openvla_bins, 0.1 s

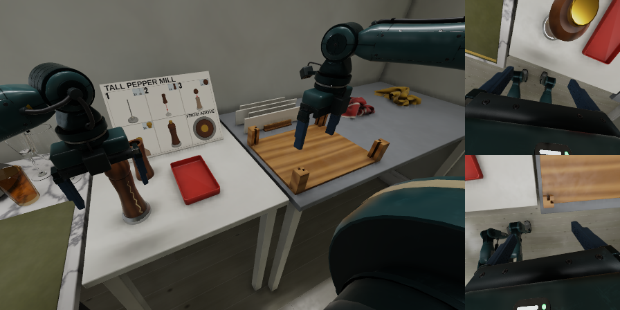R 207 -46 511, 0 80 60, 83 -33 44, 110. L -244 70 420, 0 80 60, 83 -33 44, 110. Base. Camera 510, 0 -80 -60

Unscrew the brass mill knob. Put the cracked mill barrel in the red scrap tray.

128 128 128 128 128 128 255 128 128 128 128 128 128 255 130 124 126
